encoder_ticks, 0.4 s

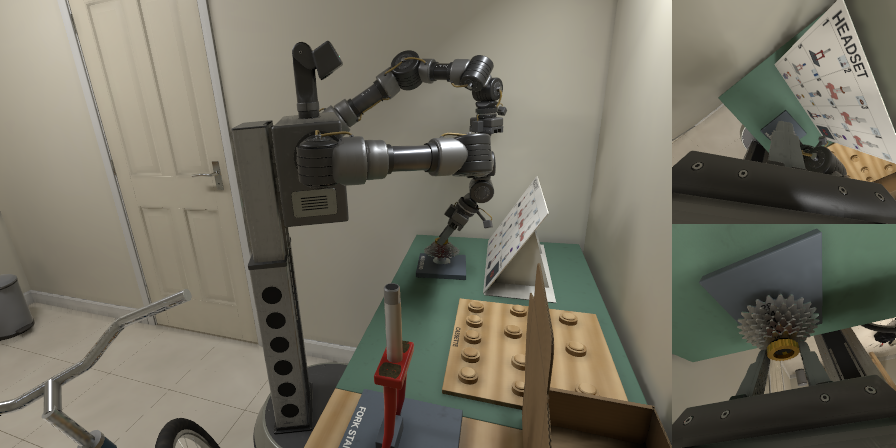R joints 88 -3 -109 68 -68 39 7, 453 32 873, -51 22 -83, -41 -91 1, 42. L joints 124 2 -131 63 -71 47 -16, 631 140 1124, 0 0 -100, 30 -95 0, 0. Torso joints 734. Base. Camera 78 -1183 1390, 2 94 -33, 100 -5 -8
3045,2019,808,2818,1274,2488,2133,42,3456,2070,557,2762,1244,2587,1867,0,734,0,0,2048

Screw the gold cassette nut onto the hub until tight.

3045,2018,808,2817,1274,2489,2132,56,3456,2070,557,2762,1244,2587,1867,0,734,0,0,2048
